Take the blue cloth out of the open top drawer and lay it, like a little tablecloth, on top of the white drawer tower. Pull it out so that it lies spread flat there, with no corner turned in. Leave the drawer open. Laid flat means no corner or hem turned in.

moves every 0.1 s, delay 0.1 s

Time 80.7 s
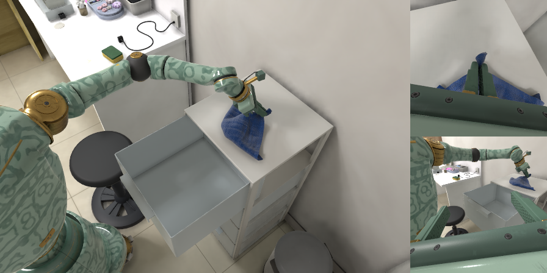C553 R444670289507508599597478495110e377698221 L554702426567575502503500400004e448665446

L514499502501498494500
L521499503501496492500
L526498505501495490500
L529497505501495489500
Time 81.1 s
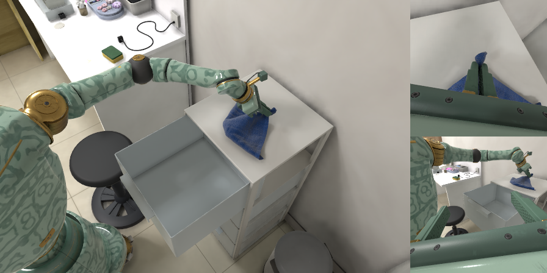C553 R444670289507508599597478495110e377698221 L561702427573568505507500400004e452668441

L529497505501495489500
L529496505502495489500
L527497505502495489500
L521497504501496491500
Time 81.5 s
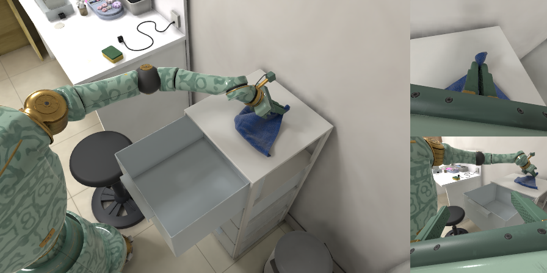C553 R444670289507508599597478495110e377698221 L574701429582556511514500401004e458671433

L514498503501497494500
L507498502
hold
hold
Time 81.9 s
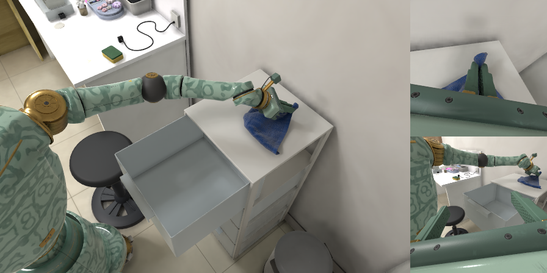C553 R444670289507508599597478495110e377698221 L580700430585550514517500401004e461672429

hold
L498504504500497501500
L496508508499494501500
L495512511499492502500
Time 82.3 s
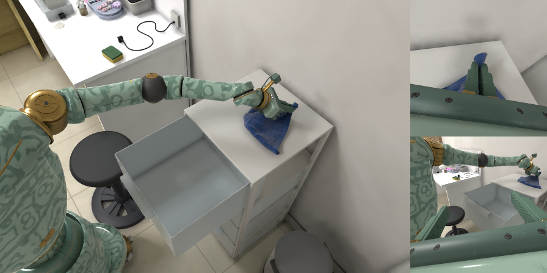C553 R444670289507508599597478495110e377698221 L579702431584551517521500402004e460673428

L495513513500491503500
L496512511500492503500
L497508508499494502531
L498503505
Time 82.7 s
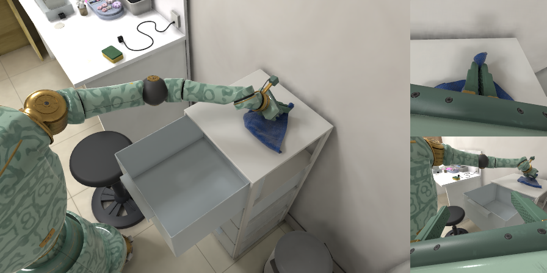C553 R444670289507508599597478495110e377698221 L578707436580555526531500405013e461674427

L500500502500499500532
L501498500
L500496499500500500508
L497490498500502501500
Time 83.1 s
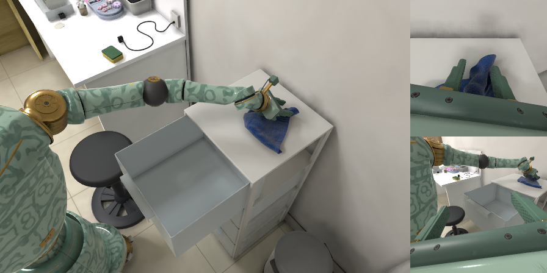C553 R444670289507508599597478495110e377698221 L578707436579555526532500405053e462673426

L493483496500504502511
L490477494499505502500
L489475491499506503509
L487478489499507504500
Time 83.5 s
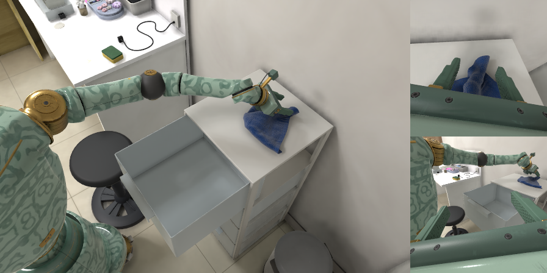C553 R444670289507508599597478495110e377698221 L574698433579557521525500403073e459670432

L486483488499509504508
L485485487499512504500
L484487485499514505509
L482489482500515506500
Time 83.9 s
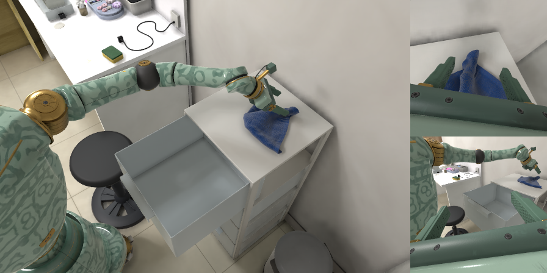C553 R444670289507508599597478495110e377698221 L568692428578563507509501400090e454666439

L481490481500516506507
L481491482499515506500
L482491484499514505503
L487493487500510504500
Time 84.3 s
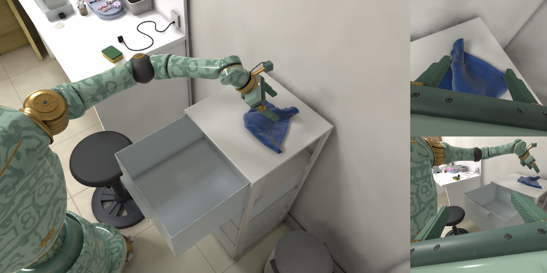C553 R444670289507508599597478495110e377698221 L559688420572569490486500401100e451663443

L492495491500507503500
L496498496
hold
hold
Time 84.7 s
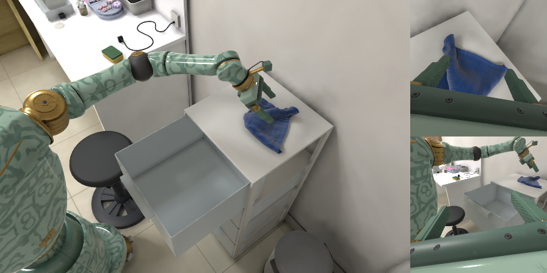C553 R444670289507508599597478495110e377698221 L557687418569571486480500402100e451663444

L499500500
hold
L500500500500500500494
L505505499499502498500
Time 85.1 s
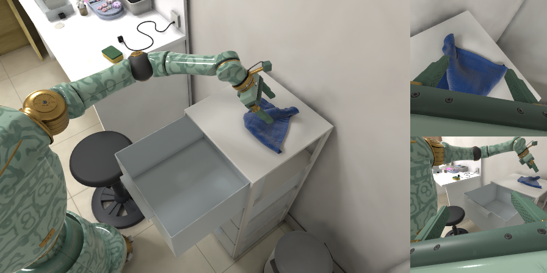C553 R444670289507508599597478495110e377698221 L557687418569571486480500402096e451663444

L511512497499504497490
L515518495499506496500
L518520494499507495491
L518521494498507494500
